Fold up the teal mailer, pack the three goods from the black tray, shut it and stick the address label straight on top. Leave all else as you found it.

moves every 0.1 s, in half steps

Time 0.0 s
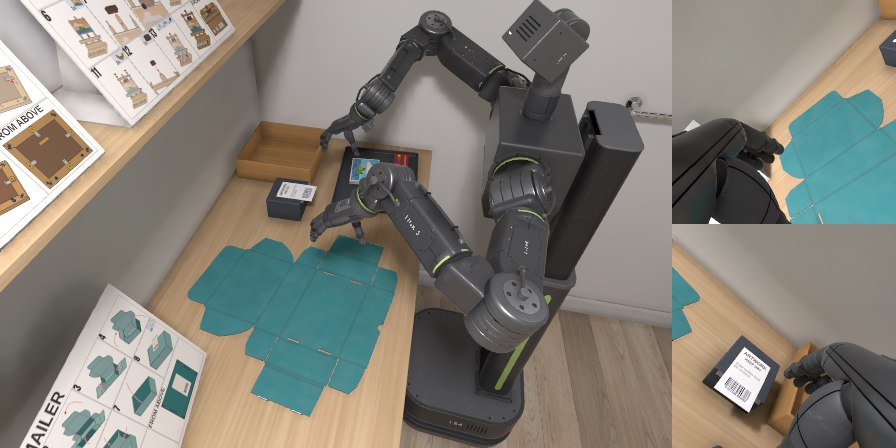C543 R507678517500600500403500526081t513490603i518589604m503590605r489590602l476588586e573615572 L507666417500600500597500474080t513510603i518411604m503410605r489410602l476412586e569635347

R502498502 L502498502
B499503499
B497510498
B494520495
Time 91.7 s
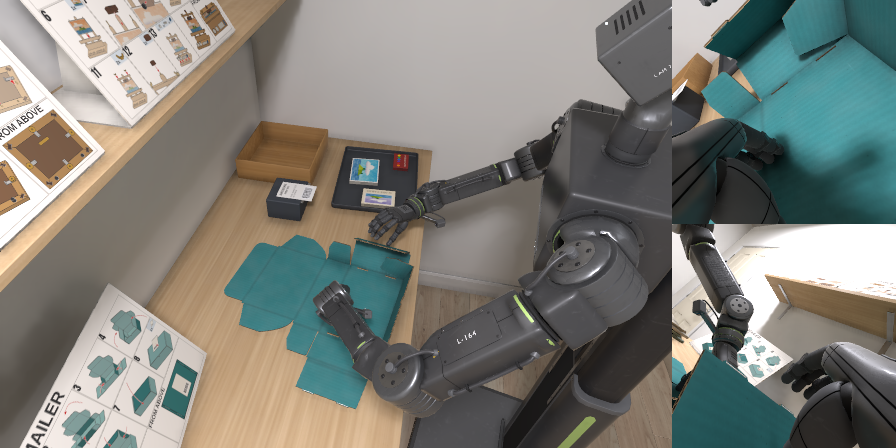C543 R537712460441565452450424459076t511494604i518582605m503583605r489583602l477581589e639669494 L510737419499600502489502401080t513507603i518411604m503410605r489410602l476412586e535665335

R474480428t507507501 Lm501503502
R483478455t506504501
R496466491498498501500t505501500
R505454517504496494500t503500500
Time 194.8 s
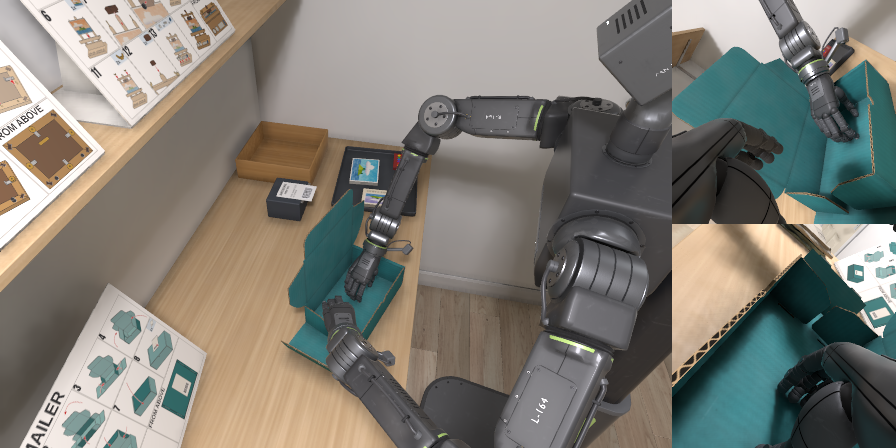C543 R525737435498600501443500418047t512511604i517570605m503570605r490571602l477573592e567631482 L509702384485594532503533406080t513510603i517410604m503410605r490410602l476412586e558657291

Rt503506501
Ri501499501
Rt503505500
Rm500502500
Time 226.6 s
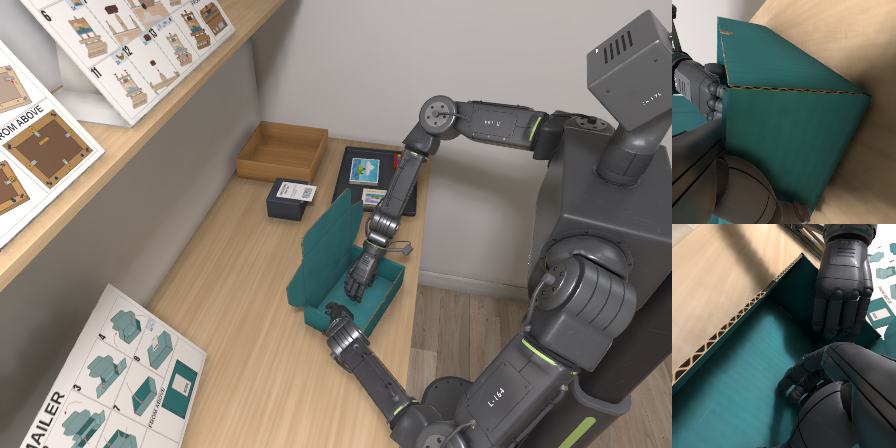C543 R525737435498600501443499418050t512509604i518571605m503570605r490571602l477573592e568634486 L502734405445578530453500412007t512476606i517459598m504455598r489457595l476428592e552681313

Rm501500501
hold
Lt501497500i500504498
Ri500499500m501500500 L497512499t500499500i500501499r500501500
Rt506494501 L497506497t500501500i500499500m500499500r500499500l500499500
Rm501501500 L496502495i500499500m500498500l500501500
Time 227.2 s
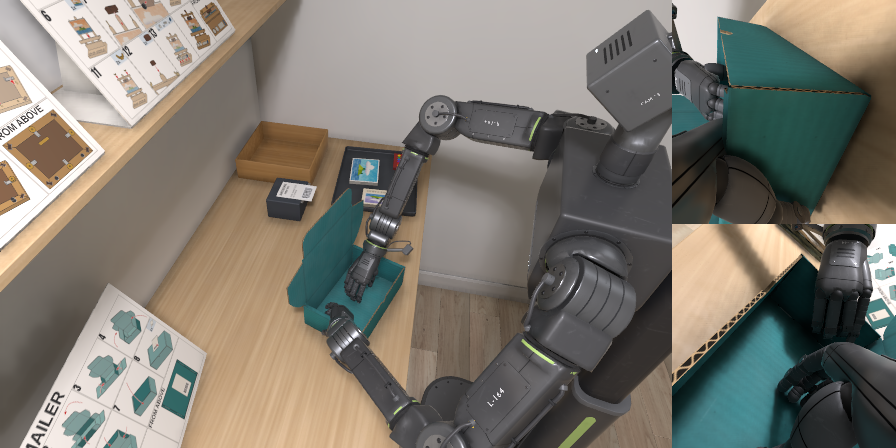C543 R525737435498600501443499418049t512509604i518571605m504570605r490571602l477573592e568634486 L502734405445578529453500412009t512477606i517457598m504455598r489456595l476428592e552681313

L496500495t500502499i500499500m500497500r500498500l501499500
L496500495t500503500i500498501m500497501r500498500l501499500
Ri500498500 L496502495t500508499i500491503m500492503r499492503l501495499
L496504495t501513499i500477506m500484506r499482505l500492497
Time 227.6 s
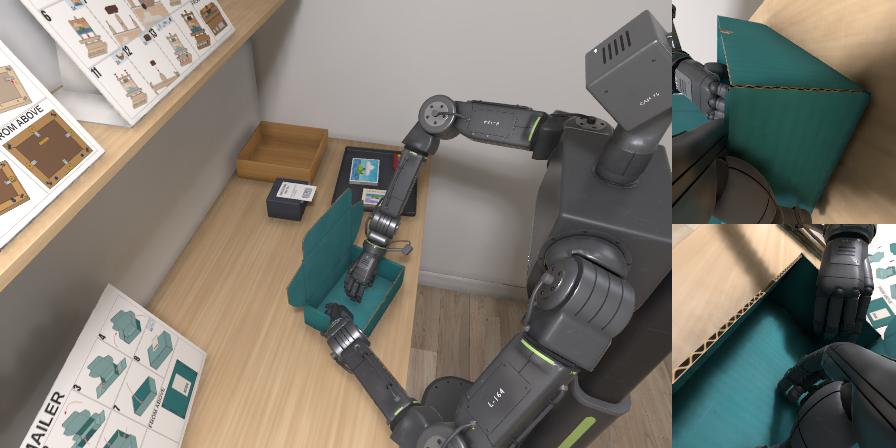C543 R525737435498600501443500418049t513509605i518572605m504570605r490571602l477573592e568633486 L501734405444577529453499412019t512482606i518451601m504449600r489451597l476425592e552681313

L496508495t501510498i500474505m500485505r499483506l500492497
Rt505493500 L499510496t500504499i500484503m500489504r500490502l501495498
Rm500501500 L499512496t500499500i500497501r501495501l501497499
Ri500497499 L499516498i500504500r501497501l501500500
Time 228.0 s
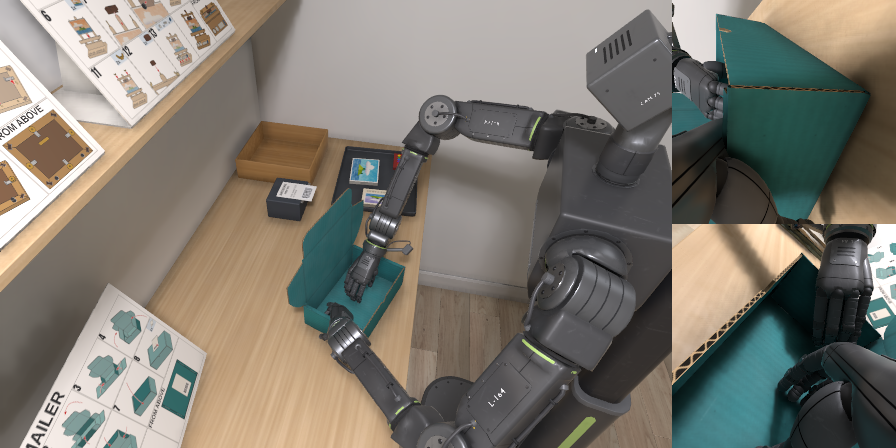C543 R525737435498600501443500418049t512509604i518572605m504570605r490571602l477573592e568633485 L501734405443577529454499411042t513488604i518432605m504435605r489437601l476419589e552681313

Ri500497500 L499518498t500498500l500502501
Ri500496500 L499520498i500502500l500503501
Rt505492501 L499522498l500504502
Rm499501501 L500522500l500504501
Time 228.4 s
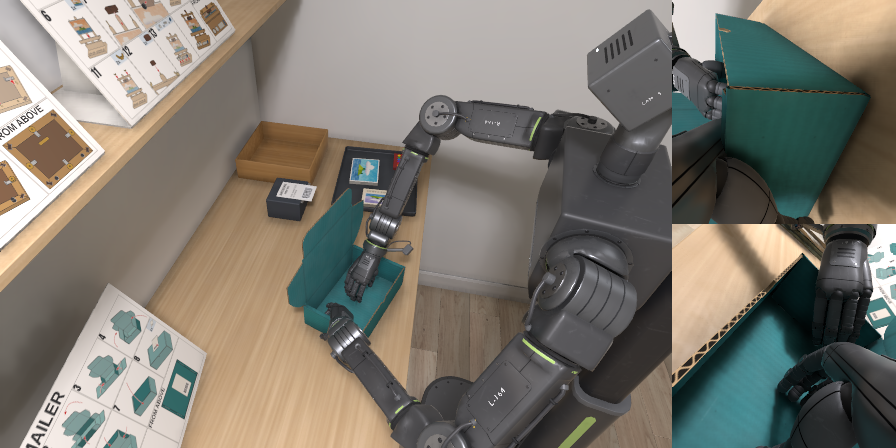C543 R525737435498600501443500418049t512510604i518570605m504571605r490571602l477573592e568634485 L502734405444578528454499411039t513487604i518435605m504435605r489434602l477423591e552681313

L500522500l500504501
Ri500498500 L498522501l500504501
Rt506491500 L498522501
L498522501l500502500
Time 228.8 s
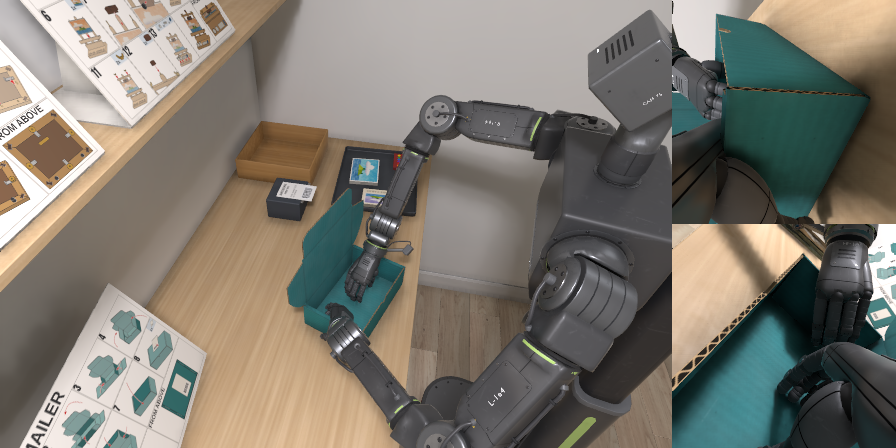C543 R525737435498600501443500418048t512509605i517569605m503570605r490571602l477573592e568633485 L502735405445579528454499411039t513487604i518435605m504435605r489434602l476427592e552681314

Ri500500501 Ll500504500
L498522501l500503500
Rt506491500 Ll500503500
Ri500501500 Ll500502500
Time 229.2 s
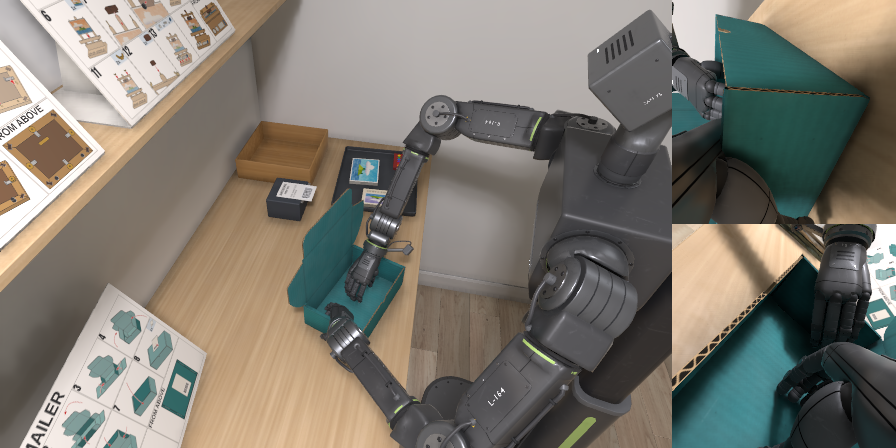C543 R525736435497600501443499418048t512509605i517569606m503571606r490571602l477573592e568634486 L502735405445579528454499411039t513487604i518435605m504435605r489434602l477431592e552681314

hold
Rt506490499
Ri500502500
Rm501501500 L497512499
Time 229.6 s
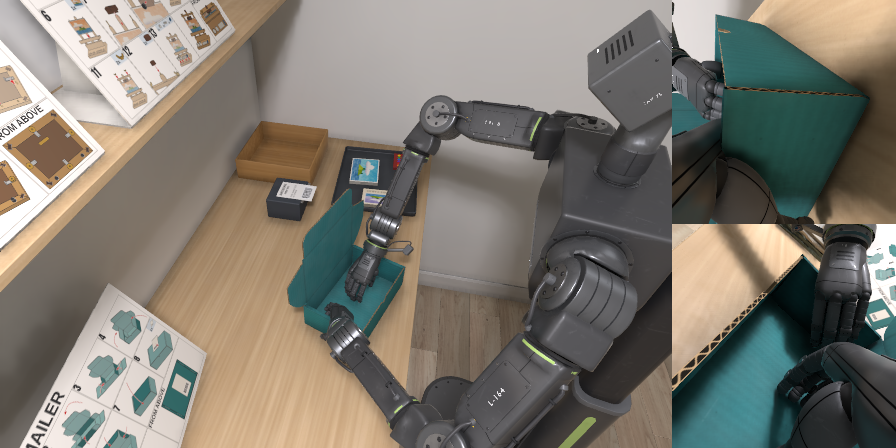C543 R525737435497600500443499418050t512507604i517569605m503571605r490571602l477573592e568634486 L502735405445579528453499412039t513487604i518435605m504435605r489434602l476432592e552681314

Ri501502500 L497498497
Rt505493500 L494478496
Ri500503500 L494456496
Rt505495501 L505430492
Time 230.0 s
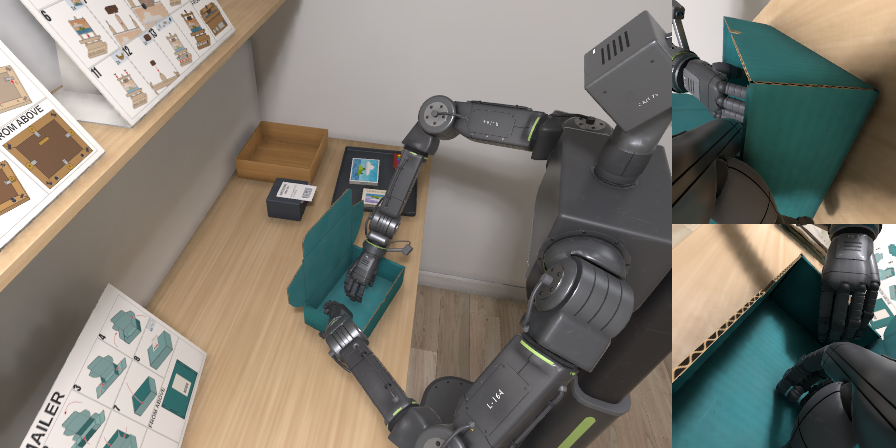C543 R525737435498600500443499418051t513506603i518569605m504570605r490571602l477573592e569634486 L501730404444577530453500412039t513487604i518435605m504435605r489434602l476432592e552680312

Rt504496501 L525406486
Rt504497501i499504501m499502501 L538392481506496498500
Rt504497501i499505501 L537388479509488490500
Rt504498501m499502501 L527400481513480484500
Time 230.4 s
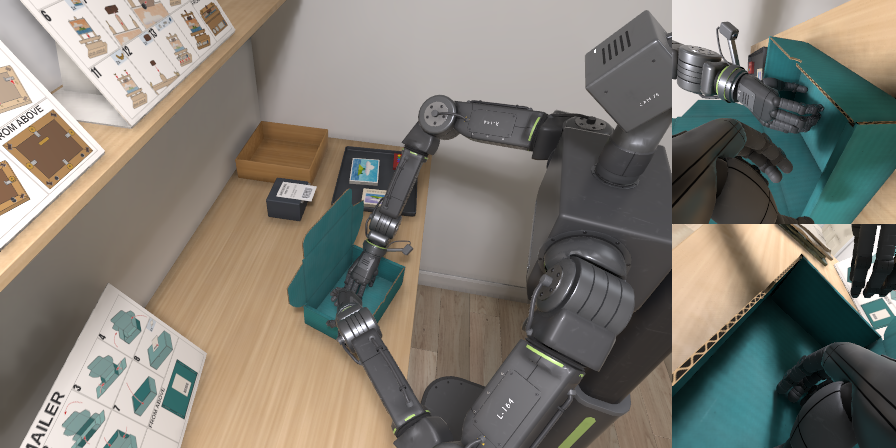C543 R525737435498600500443499418050t513507604i518569605m503571605r490571602l477573592e568633486 L506712401445578530456504410039t513487604i518435605m504435605r489434602l476432592e552675303

Ri500505500 L516418485515474479500
Ri500505500 L504438488518470476500
L496450491520468475500
Rt504497500i500506500 L492458495520468475500
